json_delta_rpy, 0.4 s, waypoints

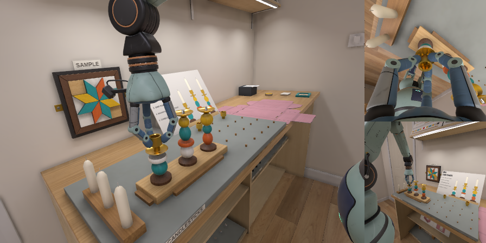R 406 199 950, -1 0 -100, 9 -100 0, 22, tips 0 -19 146, 19 4 146, -12 16 146. Base. Camera 87 421 1109, 68 -67 -31, -72 -69 -9

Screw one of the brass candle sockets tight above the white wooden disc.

{"arm": {"position": {"x": -0.2, "y": 0.5, "z": -0.4}, "rotation": {"roll": -0.2, "pitch": -0.2, "yaw": -16.0}, "grip": 0.04, "thumb": {"thumb_x": 0.0, "thumb_y": 17.7, "thumb_z": -8.7}, "index": {"index_x": -27.2, "index_y": 2.1, "index_z": -12.0}, "middle": {"middle_x": 12.9, "middle_y": -28.3, "middle_z": -14.3}}, "base": {"forward": 0.0, "left": -0.2, "turn_left": 0.0}}
